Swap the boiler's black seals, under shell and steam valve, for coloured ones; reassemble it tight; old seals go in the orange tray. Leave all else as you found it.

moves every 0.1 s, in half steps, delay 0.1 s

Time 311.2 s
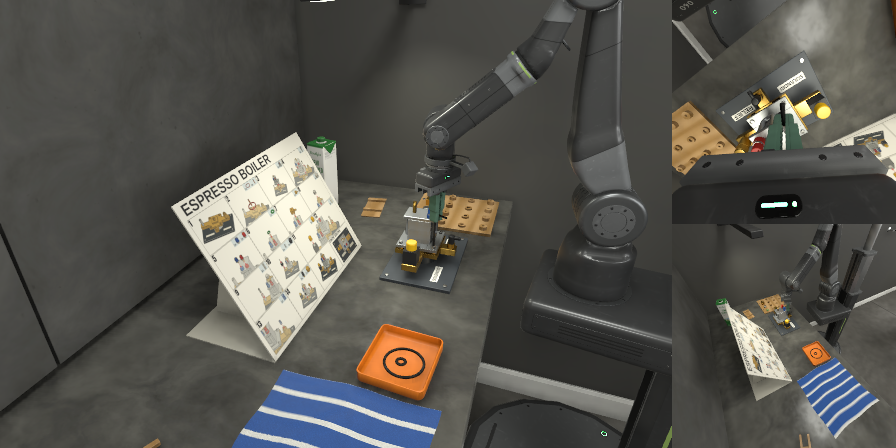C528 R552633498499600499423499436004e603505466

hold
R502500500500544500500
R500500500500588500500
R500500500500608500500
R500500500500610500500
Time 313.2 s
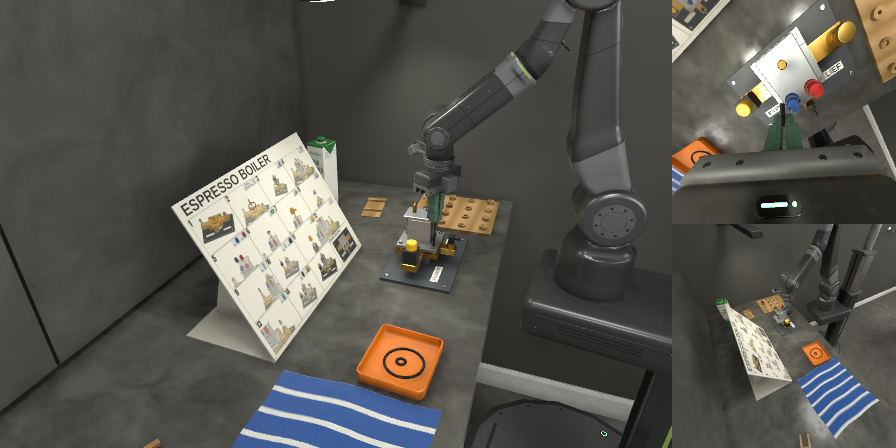C528 R552632498500600501581499559004e604505466

R500494500502414500500
R500498500500394500500
R500498500500392500500
R501500498500392500500
R501500498500390500500
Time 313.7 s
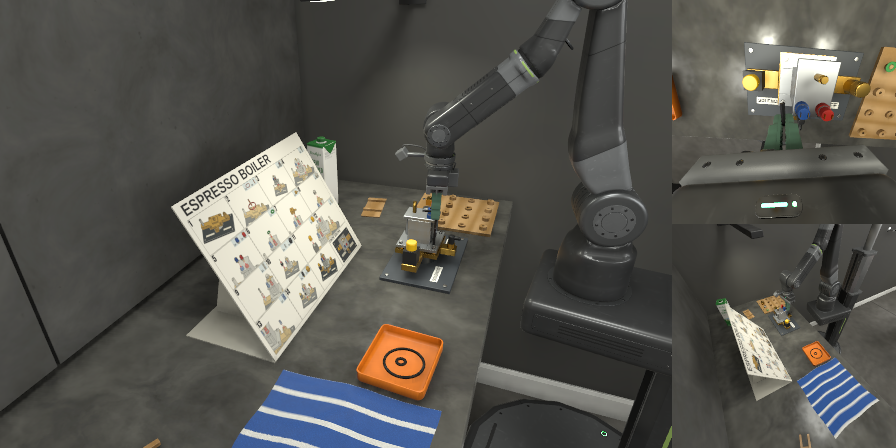C528 R551631498500600501514499599004e605504465

R501500498500390500500
R500498500500390500500
R502498500500390500500
R502498500500392500500
R502500500500392500500
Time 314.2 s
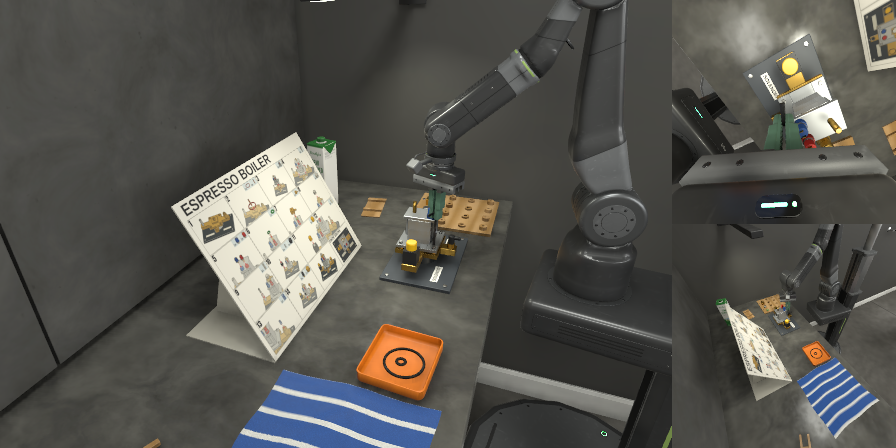C528 R552631498499600500424499565004e605504465

R502500500500390500500
R502500500500390500500
R502498500500390500500
R502500500500390500500
R502502500500398502500
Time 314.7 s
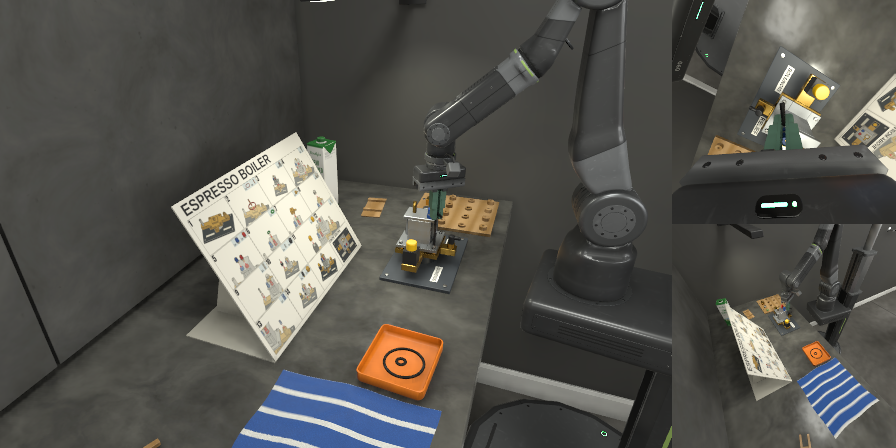C528 R552631498499600499405499470004e605504465

R502504500500436502500
R500506500500476500500
R500506500
R500506500
R502504500
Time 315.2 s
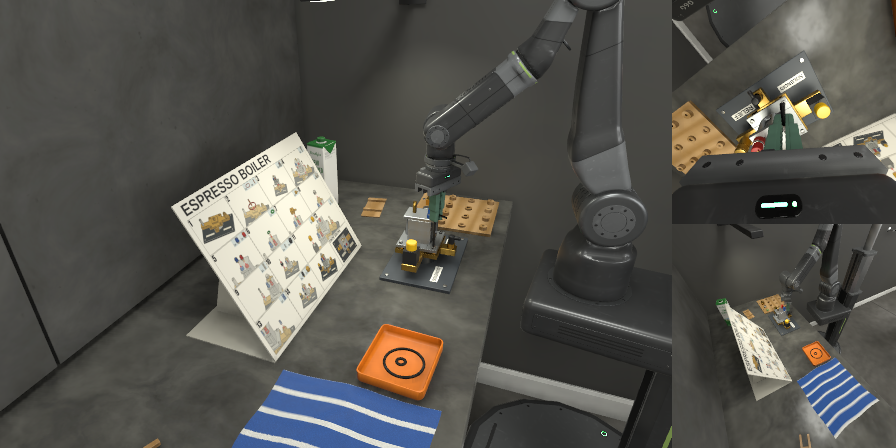C528 R552633498499600499423499436004e604505466

hold
hold
R502500500500544500500
R500500500500588500500
R500500500500608500500
R500500500500610500500
